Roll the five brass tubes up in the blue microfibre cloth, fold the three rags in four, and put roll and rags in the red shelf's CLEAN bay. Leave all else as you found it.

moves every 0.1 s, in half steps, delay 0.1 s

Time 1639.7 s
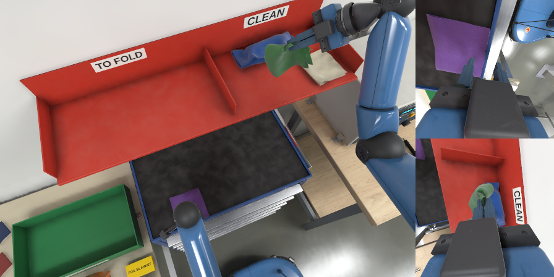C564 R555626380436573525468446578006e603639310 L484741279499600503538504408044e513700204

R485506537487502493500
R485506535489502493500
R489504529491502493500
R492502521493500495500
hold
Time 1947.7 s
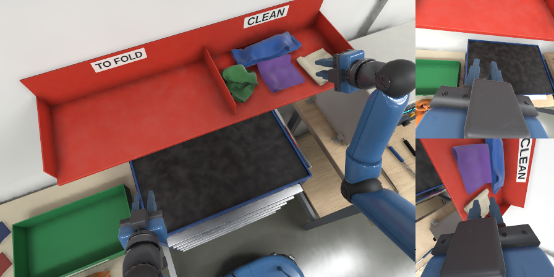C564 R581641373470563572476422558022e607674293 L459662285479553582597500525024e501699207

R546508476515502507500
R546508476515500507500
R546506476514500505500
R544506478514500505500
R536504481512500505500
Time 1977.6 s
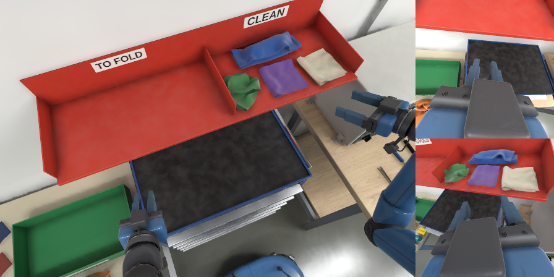C564 R595648349436538566572500570070e627694268 L459661285479553582597500525024e501699207

hold
hold
hold
hold
hold
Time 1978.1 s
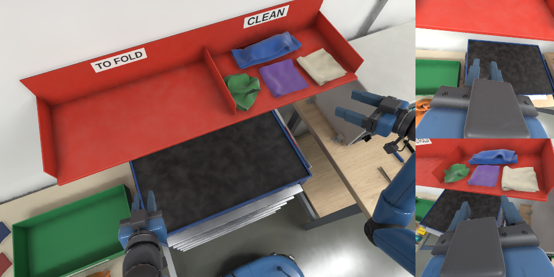C564 R595649349436538566572500570070e627694268 L459662285479553582597500525024e501699207

hold
hold
hold
hold
hold
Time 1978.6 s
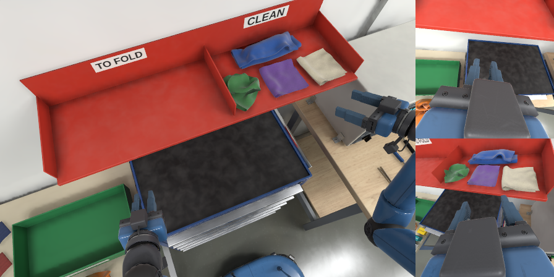C564 R595649349436538566572500570070e627694268 L459662285479553582597500525024e501699207

done
